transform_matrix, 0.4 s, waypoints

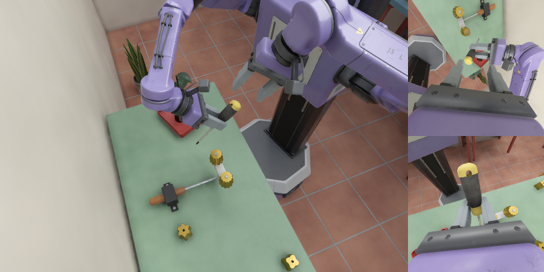R 451 53 209, -62 41 -67, 43 89 15, 27. L 409 106 366, 32 -31 -90, 62 -64 44, 56. Base. Camera 713 376 823, -27 -43 -86, -81 58 -3
right matrix: -0.655 0.429 -0.622 0.451 0.196 0.891 0.408 0.053 0.730 0.145 -0.668 0.209; gripper: 0.027
left matrix: 0.712 0.625 0.320 0.409 0.702 -0.642 -0.308 0.106 0.013 0.444 -0.896 0.366; gripper: 0.056
base: 0.000 0.000 0.000

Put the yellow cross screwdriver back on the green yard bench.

right matrix: -0.881 0.026 -0.473 0.460 -0.068 0.981 0.182 0.031 0.469 0.192 -0.862 0.145; gripper: 0.000
left matrix: 0.712 0.624 0.320 0.409 0.702 -0.642 -0.308 0.106 0.013 0.444 -0.896 0.366
